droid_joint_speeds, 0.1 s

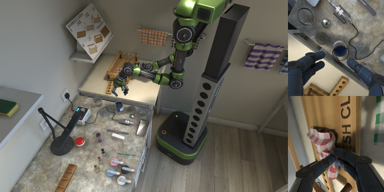R joints -40 16 48 -137 -27 -38, 607 136 48, 65 26 -71, -66 -26 -70, 0, tips 0 -8 145, 12 5 147, -12 5 147. L joints 32 -6 116 -16 -73 -155, 401 459 167, 0 0 -100, 54 84 0, 45, tips 0 32 146, 12 -30 147, -12 -31 147. Torso joints 746. Base. Camera -340 1166 1219, 41 -55 -73, -80 -60 0

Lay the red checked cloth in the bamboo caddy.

[0.00, -0.03, 0.04, 0.03, 0.01, -0.03, 1.00, 0.000, -0.032, 0.015, 0.000, 0.035, 0.012, 0.000, 0.031, 0.010, 0.00, 0.00, 0.00, 0.00, 0.00, 0.00, 0.64, 0.000, 0.000, 0.000, 0.000, 0.000, 0.000, 0.000, 0.000, 0.000, 0.000, 0.000, 0.000, 0.00]
